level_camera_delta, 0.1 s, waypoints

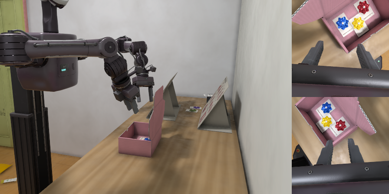R -50 276 969, 28 87 41, 67 13 -73, 30. L 2 304 1243, 13 93 -35, -82 -11 -57, 68. Base. Camera 503, 0 23 97, 100 -2 0

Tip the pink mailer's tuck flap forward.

R523480497514472485500 L530466513480540493500 B500500500
